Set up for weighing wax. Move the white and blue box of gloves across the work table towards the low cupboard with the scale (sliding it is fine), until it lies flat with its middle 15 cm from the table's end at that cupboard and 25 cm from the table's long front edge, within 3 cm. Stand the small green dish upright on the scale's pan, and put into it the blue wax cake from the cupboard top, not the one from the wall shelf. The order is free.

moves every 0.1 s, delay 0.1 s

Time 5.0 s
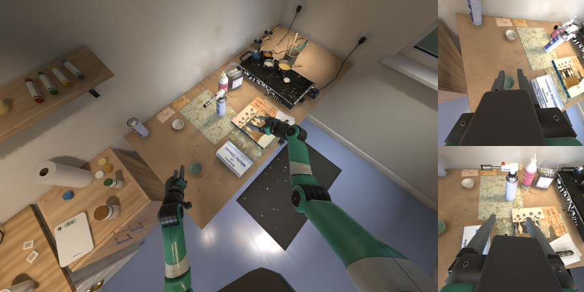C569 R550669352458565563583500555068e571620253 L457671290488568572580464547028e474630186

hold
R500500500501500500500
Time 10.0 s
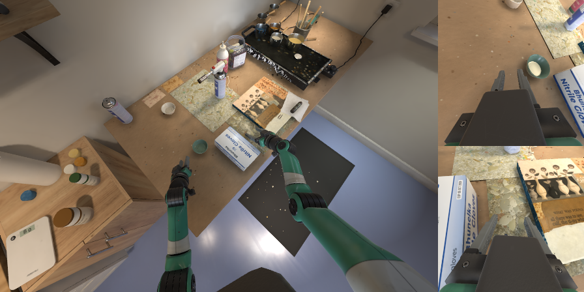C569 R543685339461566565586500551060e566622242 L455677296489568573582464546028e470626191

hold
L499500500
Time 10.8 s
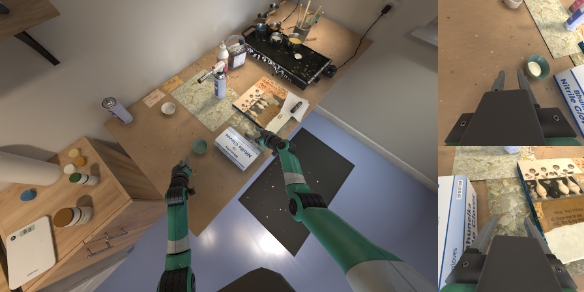C569 R543685339461566564586500551060e566622242 L456677298490568573582465545028e470625194

L523500533500505500500
L521499531500505500500
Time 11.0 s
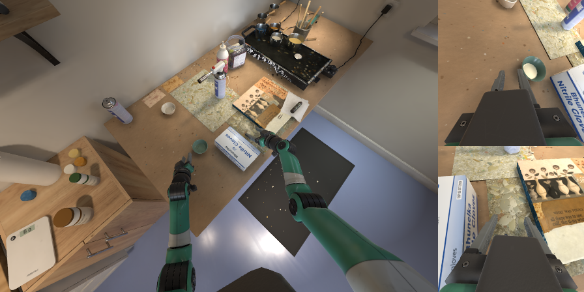C569 R543685339461566565586500551060e566622242 L459677303492568573583465542028e471622199

L518499527501505500500
L512499518
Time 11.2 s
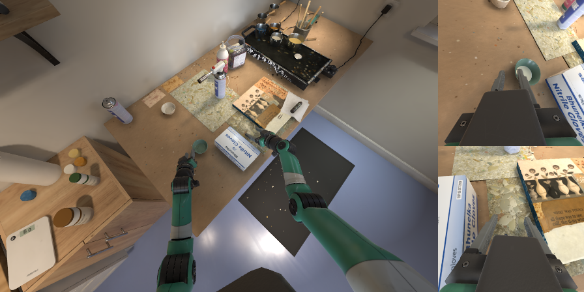C569 R543685339461566565586500551060e566622242 L462677307493568573584465541028e471621201

L507500510500502500500
hold
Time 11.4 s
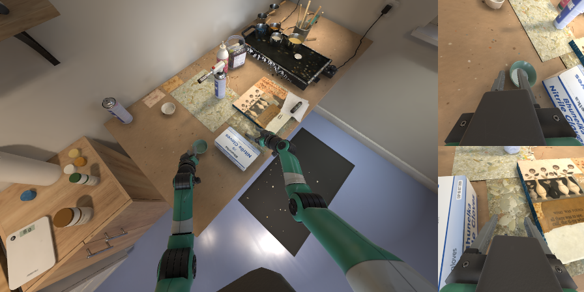C569 R543685339461566565586500551060e566622242 L464677310495567574585464539028e471619205

hold
hold
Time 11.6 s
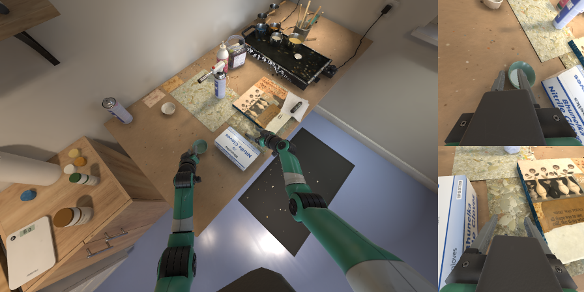C569 R543685339461566565586500551060e566622242 L464677310495568573585465539028e471618207

hold
L500508503
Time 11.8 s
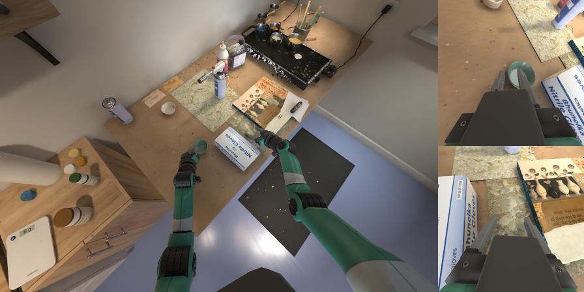C569 R543685339461566565586500551060e566622242 L464677310495568573585465539028e471618207

L500516507
L500521509
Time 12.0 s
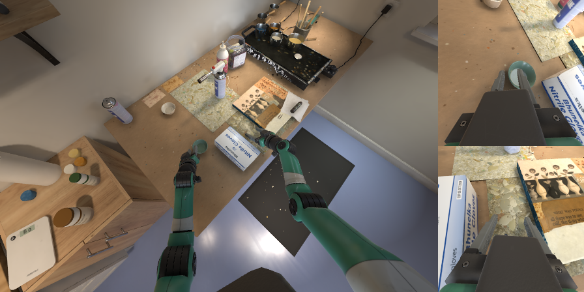C569 R543685339461566565586500551060e566622242 L464679311495568573585465539028e471617208

L500521509
L500515506
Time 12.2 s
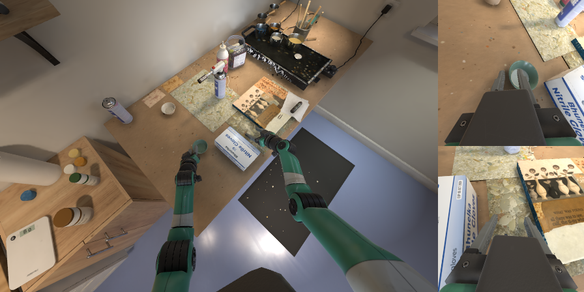C569 R543685339461566565586500551060e566622242 L464682313495568573585464539028e471613213

hold
hold
